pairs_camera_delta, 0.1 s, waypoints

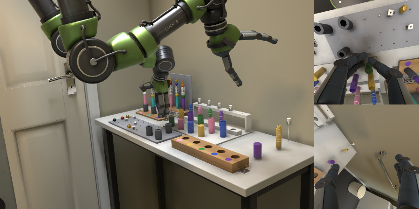R 274 -124 923, 81 45 38, 55 -80 -25, 126, tips 0 -75 146, 12 74 147, -12 74 147. L 18 35 1309, 7 97 23, -33 -20 92, 3, tips 0 11 146, 12 -7 147, -12 -11 148. Base. Camera 416, -7 -97 -24

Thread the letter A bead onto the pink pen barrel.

R: position x=+0 y=+0 z=+0 index index_x=+0 index_y=+0 index_z=+0 middle middle_x=+0 middle_y=+0 middle_z=+0 | L: position x=-11 y=-43 z=+4 rotation rx=+0.2 ry=-0.5 rz=+0.3 grip=-3 thumb thumb_x=+0 thumb_y=-3 thumb_z=-1 index index_x=+0 index_y=+2 index_z=-1 middle middle_x=+0 middle_y=+5 middle_z=-2 | base forward=+0 left=+0 turn_left=+0.0
